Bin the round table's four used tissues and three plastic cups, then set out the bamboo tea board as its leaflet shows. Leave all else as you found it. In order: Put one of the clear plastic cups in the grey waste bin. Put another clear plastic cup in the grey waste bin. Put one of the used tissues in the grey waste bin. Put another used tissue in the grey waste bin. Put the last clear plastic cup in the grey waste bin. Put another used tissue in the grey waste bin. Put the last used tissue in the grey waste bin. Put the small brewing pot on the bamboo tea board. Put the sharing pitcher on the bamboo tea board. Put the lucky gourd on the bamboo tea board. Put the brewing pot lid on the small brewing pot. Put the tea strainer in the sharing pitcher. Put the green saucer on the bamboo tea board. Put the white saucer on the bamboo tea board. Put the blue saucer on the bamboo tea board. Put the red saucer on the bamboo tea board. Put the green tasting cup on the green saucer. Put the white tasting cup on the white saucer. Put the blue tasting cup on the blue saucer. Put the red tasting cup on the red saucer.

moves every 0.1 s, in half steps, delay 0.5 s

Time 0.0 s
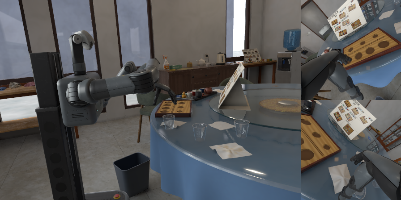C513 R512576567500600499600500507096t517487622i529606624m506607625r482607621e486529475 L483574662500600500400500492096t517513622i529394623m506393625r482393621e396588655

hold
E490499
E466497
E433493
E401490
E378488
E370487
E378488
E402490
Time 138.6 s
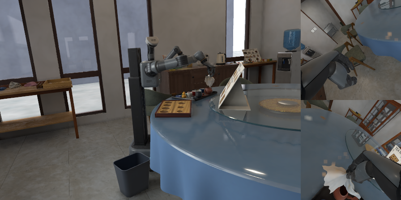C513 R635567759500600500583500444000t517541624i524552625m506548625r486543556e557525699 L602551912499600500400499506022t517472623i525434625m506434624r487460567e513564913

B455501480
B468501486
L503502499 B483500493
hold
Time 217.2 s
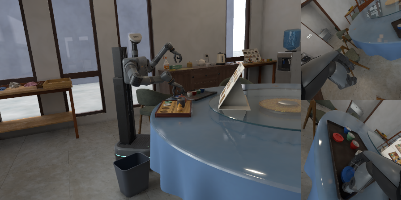C513 R555604739501600500600499502052t517511624i526579625m506580625r487540566e465553673 L578539907500600500402500517022t517472623i525434625m506434624r487460567e492553918

R482444457500534500500e480456486
R479460444500544500500e472494494
R475480438500546500500r500501498e464556508
R473492433500548500500e461586518
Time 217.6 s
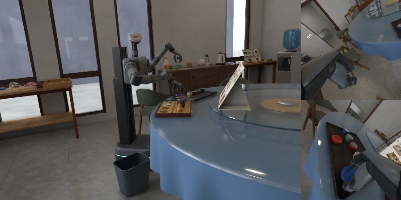C513 R555599738501600500600499501049t517513624i526578625m506579625r487541562e465550672 L579539906500600500402500517022t517472623i525434625m506434624r487460567e492553918

R466498421499550502500e456596529
R458498409499550502500r500501499e446588533
R447502395499546502500e429576536
R435504383499544502500e413548531
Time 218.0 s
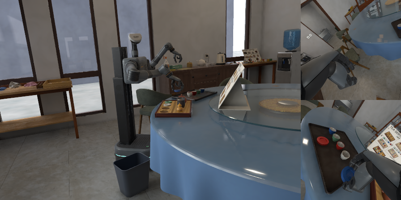C513 R551587728502600500596499474049t517513624i526578625m506579625r487541559e459548671 L578539907500600500402500517022t517472623i525434625m506434624r487460567e492553918

R429506376499538502500e404516522
R431506376497532501500
R439506373497526501500
R447506369499522502500
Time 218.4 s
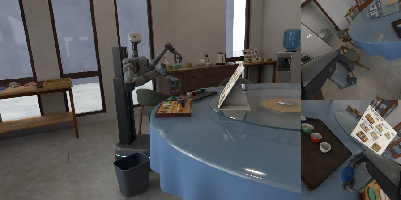C513 R543586710501600501581499441049t517513624i526578625m506579625r487542557e446566677 L579539907500600500402500517022t517472623i525434625m506434624r487460567e492553918

R464508365499518502500
R481508368497512501500e486492502
R494510379497506501500e501486494
R500510393
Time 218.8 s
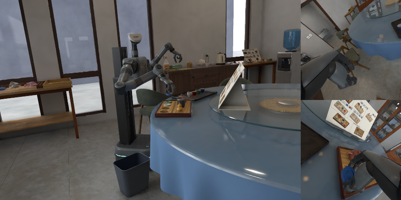C513 R528587683501600501562500422049t517513624i526578625m506579625r487542557e426569683 L578538906500600500402500517022t517472623i525434625m506434624r487460567e492553918

R498512411
R493516429
R487518446499502502500
R486514463
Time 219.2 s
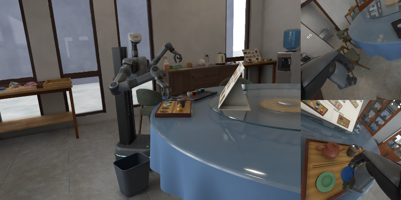C513 R522588658501600501554500416049t517513624i526578625m506579625r487542557e422568684 L578538906500600500402500517022t517472623i525434625m506434624r487460567e492553918

R491506481498500499500
hold
R500500500
hold
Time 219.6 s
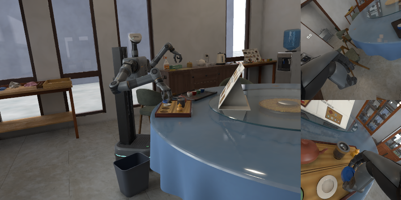C513 R521591637500600501553500415049t517513624i526578625m506579625r487542557e423567683 L578539906500600500402500517022t517472623i525434625m506434624r487460567e492552918

hold
hold
R502512501
R504526502
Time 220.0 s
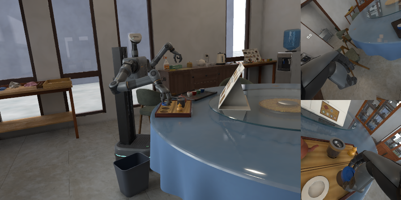C513 R519592633500600500552500415049t517513624i526578625m506579625r487542557e423567683 L578539907500600500402500517022t517472623i525434625m506434624r487460567e492552918

R504530502
R502526501
R500518500
R499512502t501509499i500496500m500495499
R499506502t500503500i500499500m500498500
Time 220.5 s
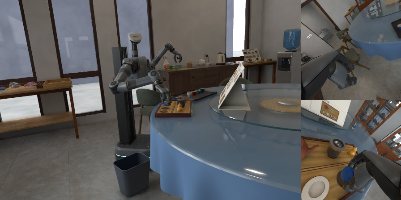C513 R520594634500600500552500415049t517513624i526578625m506579625r487542557e423568684 L578539907500600500402500517022t517472623i525434625m506434624r487460567e492552918

R500502500t500499500i500501500m500501500
Rt500499500i500501500m500501500
Rt500499500i500502500m500502500
Rt500498500i500503500m500503500
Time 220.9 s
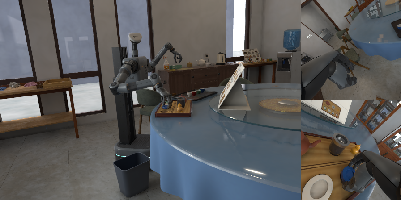C513 R520599634500600500552500415049t517513624i526578625m506579625r487542557e423569685 L578539906500600500402500517022t517472623i525434625m506434624r487460567e492552918

Rt500496500i501506500m500506500r500499501
Rt500498500m500506500r500499505
Rm500505500r500498506
Rr500499506
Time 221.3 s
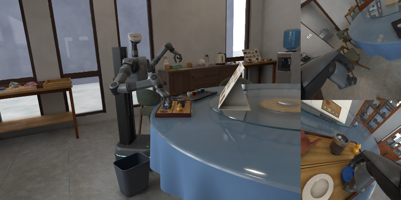C513 R520600634500600500552500415052t517511624i526579625m506580625r487542557e423569685 L578539907500600500402500517022t517472623i525434625m506434624r487460567e492552918

R500498500r500499505
R501480503
R502460510t500497500i500503500m500502500r500500502e500484489
R509444524500496500500m500501500
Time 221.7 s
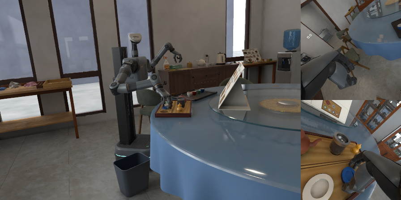C513 R520600634500600500552500415060t517508624i527585625m506585625r487541560e423569685 L578539907500600500402500517022t517472623i525434625m506434624r487460567e492552918

R517436541501494503500
R530436564501488503500
R541440584501484503500
R550450602502480505500
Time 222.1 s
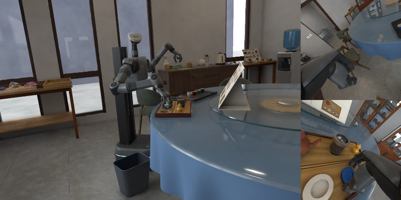C513 R520598634500600500552500415061t517508624i527585625m506587625r487540566e423569684 L578539906500600500402500517022t517472623i525434625m506434624r487460567e492552918

R556462613502476505500e548476476
R558476619503472503500e551480479
R556488620504470502500e556486484
R556498620502466501500e558496489
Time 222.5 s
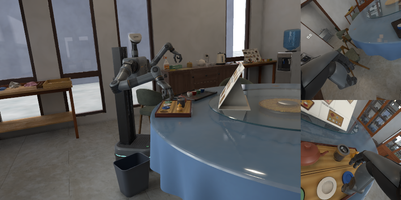C513 R525584645499600500558501419066t516506624i527588625m506588625r487540566e427564680 L578538906500600500402500517022t517472623i525434625m506434624r487460567e492553918

R557506622503462499500
R554516623503460497500
R551526624502458495500
R549532623502454495500
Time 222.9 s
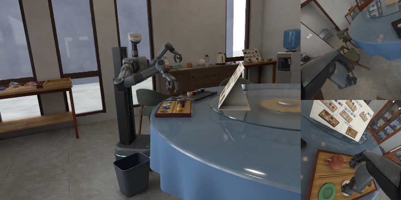C513 R537576670496600500572503431066t516505624i527588625m506588625r487540566e438560675 L578539907500600500401500517022t517472623i525434625m506434624r487460567e492553918

R548534623502454495500
R550534623502456495500
R552532622502458495500
R554530623502462496500
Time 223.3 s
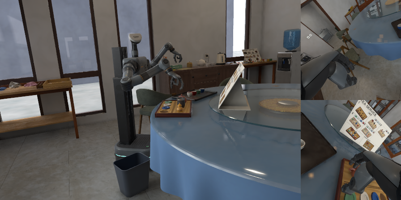C513 R548577694495600500587504450066t516505624i527588625m506588625r487540566e449561675 L578539907500600500401500517022t517472623i525434625m506434624r487460567e492553918

R555528621501466498500
R556524618503470499500
R557522611503474499500
R556520600503480499500
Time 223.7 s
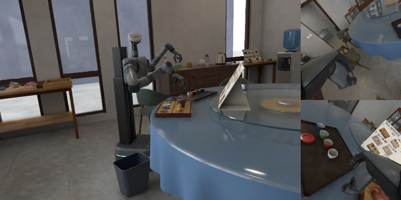C513 R558584720499600499598501482066t516505624i527588625m506588625r487540566e462566678 L578538906500600500402500517022t517472623i525434625m506434624r487460567e492553918

R553520586503486499500
R551520567501492498500
R545520551501494498500
R535518538
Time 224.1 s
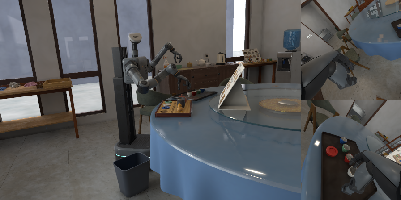C513 R571591749500600499600500510066t516505624i527588625m506588625r487540566e485571690 L579539907500600500401500517022t517472623i525434625m506434624r487460567e492553918

R528512526
R514508513
R505502504
hold
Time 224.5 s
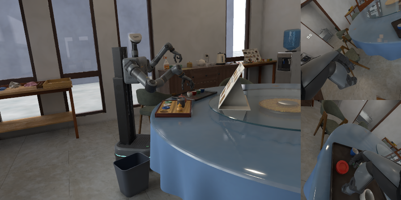C513 R583595766500600499598501519066t516505624i527588625m506588625r487540566e497572701 L579539907500600500401500517022t517472623i525434625m506434624r487460567e492553918

hold
R498518499501500498500
R498534499
R498534499501500498500
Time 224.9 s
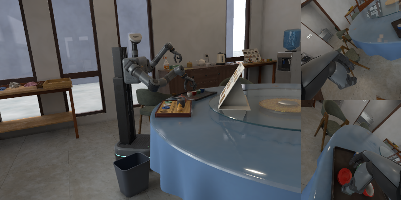C513 R587597771500600500598500520066t516505624i527588625m506588625r487540566e500572704 L579539907500600500401500517022t517472623i525434625m506434624r487460567e492553918

R500526500t500502500i500497500m500497500
Rt500505500i500495500m500495500e497498497
R500504500m500495500
Rt500504500i500495500m500495500
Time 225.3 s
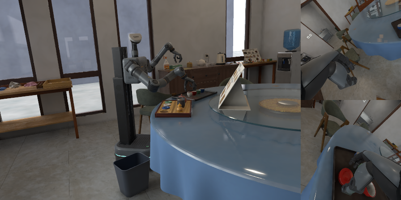C513 R587601771501600500598499520066t516505624i527588625m506588625r487540566e499573705 L578539907500600500402500517022t517472623i525434625m506434624r487460567e492553918

Rt500504500i500495500m500495500
Rt500504500i500495500m500495500
Rt500499500i500495500m500499500
Rt500501500i500499500m500499500
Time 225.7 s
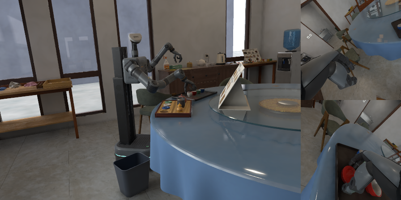C513 R587604771501600500598499520058t517509624i527584625m506584625r487540566e498574704 L579538907500600500402500517022t517472623i525434625m506434624r487460567e492552918

Rt501507500i500498500m500497499r500500499
Rt501512499i500497499m500495498r500500497
R498496499t501513499i500495500m500494499
R499478497t501513499i500494499m500493499r500500497
R497456492i499493499r500500497
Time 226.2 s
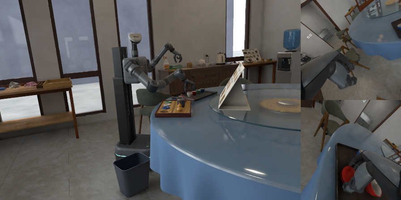C513 R587604771501600500598499520052t516510624i526579625m506580625r487540566e498574704 L578539907500600500402500517022t517472623i525434625m506434624r487460567e492552918

R490438478500502500500m500492499r500500497
R481430460500504500500r500500497
R469432433500508500500
R459440411500512500500t501513499r500501497
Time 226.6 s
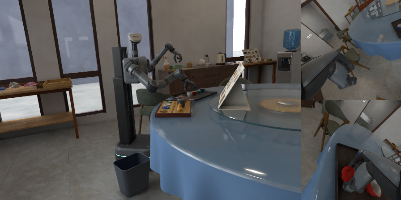C513 R587603771501600500598499520050t517513624i526579625m506579625r487540564e498574704 L579539907500600500402500517022t517472623i525434625m506434624r487460567e492552918

R449450394499514502500
R444462382499516502500
R440472376499518502500r500501499e412482434
R438478375499520502500
